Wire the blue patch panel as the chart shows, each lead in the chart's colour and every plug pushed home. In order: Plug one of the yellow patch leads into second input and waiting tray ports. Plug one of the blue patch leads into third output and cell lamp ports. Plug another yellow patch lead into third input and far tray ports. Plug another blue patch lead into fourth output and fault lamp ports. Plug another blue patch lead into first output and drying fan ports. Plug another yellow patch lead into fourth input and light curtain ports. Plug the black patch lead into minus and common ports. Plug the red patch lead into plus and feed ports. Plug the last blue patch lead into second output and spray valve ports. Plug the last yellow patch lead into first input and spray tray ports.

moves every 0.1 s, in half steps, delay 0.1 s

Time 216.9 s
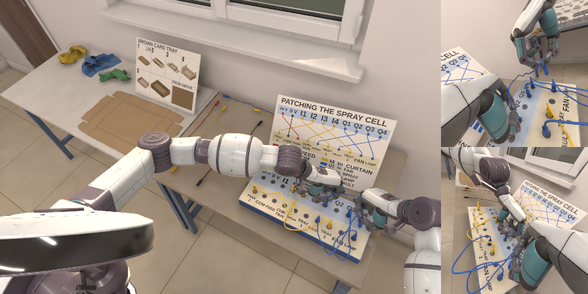C551 R579737347480598494480502598000t524545634i528565636m509556578e573709219 L561753373510598481402506480000t525455634i528434636m509445579e416699402

hold
L500510500510498503500
L500514497519498504500
L502520494521498505500
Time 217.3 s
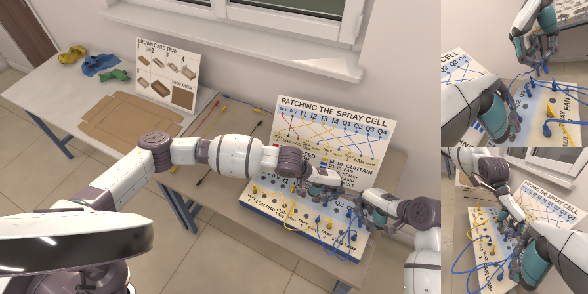C551 R579736347480598494480502598000t524545634i528565636m509556578e573709219 L561753373509599487402507479000t525455634i528434636m509445579e417699402

L501526496518500506500
L498534499512500504500
L499538502
L498534503
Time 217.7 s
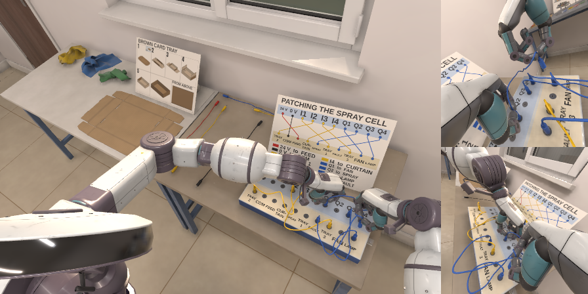C551 R579736347480598494480502598000t524545634i528565636m509556578e573709219 L561755373508600496402507479000t523455633i528433636m509445579e419698401

L498524503
L499516502
L500508500
L500506500
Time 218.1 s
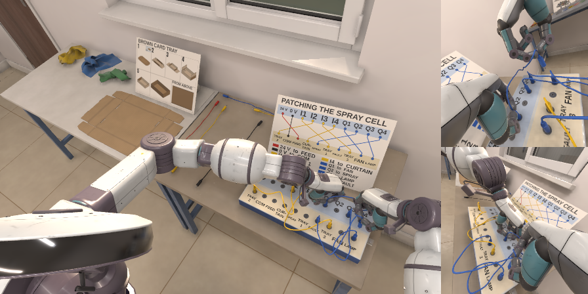C551 R579737347480598494480502598000t524545634i528565636m509556578e573709219 L561756373508600496402507480000t523455633i528434636m509445579e419699401

R502500501
hold
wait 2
Lt501496501i500503500m500500501
L500506500t501507510i497490510m500501506
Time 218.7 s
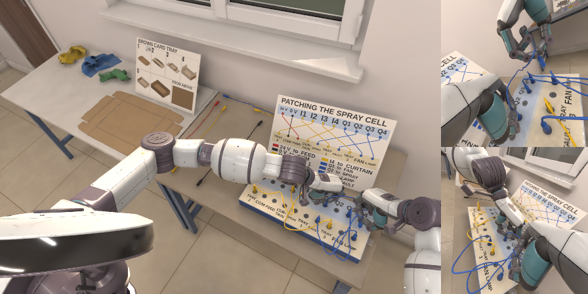C551 R579736347480598494480502598000t524545634i528565636m509556578e573709219 L561756373507600496402506479000t523455633i528434636m509445579e419699401

Lt499525518i494471517m500499509
Lt498533517i495465515m500500511
Lt493538513m500500508
Lt500516503i499488502
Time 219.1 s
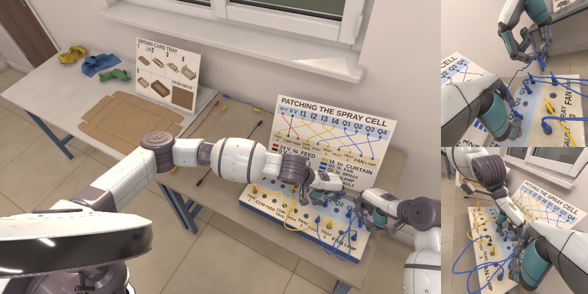C551 R579737347480598493480502598000t524545634i528565636m509556578e573709219 L561757373507600496402506479037t522481652i522402654m509445590e419699401

Lt501504501
hold
hold
hold
